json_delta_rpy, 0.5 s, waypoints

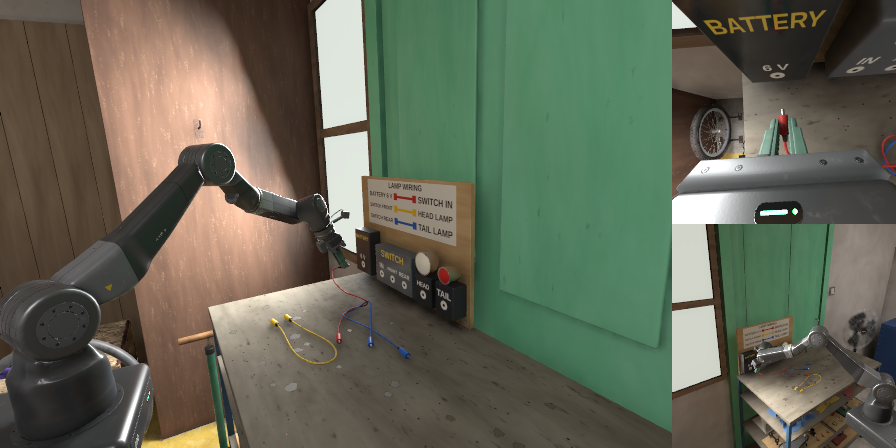R 733 388 79, 42 5 -91, 12 -99 1, 12. Base. Camera 354 -707 450, 31 93 -20, 94 -33 -7

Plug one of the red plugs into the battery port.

{"arm": {"position": {"x": 18.2, "y": 3.5, "z": -8.6}, "rotation": {"roll": 0.3, "pitch": 0.4, "yaw": -1.4}, "grip": 0.00}, "base": {"forward": 0.0, "left": 0.1, "turn_left": 0.0}}
